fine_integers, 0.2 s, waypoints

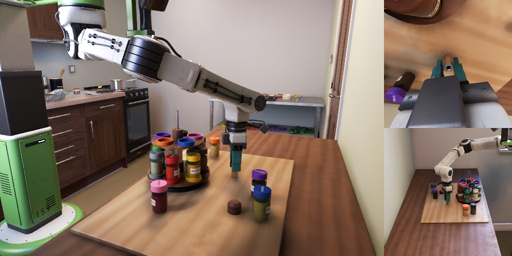R 822 115 54, 0 0 -100, -41 91 0, 27. Base. Camera 1017 -684 386, -39 89 -24, 92 40 -1
82239,11482,5442,6632,-30677,-14,2718,0,0,0

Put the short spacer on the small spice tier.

82263,11485,5401,6631,-30677,-17,1565,2,-2,-2
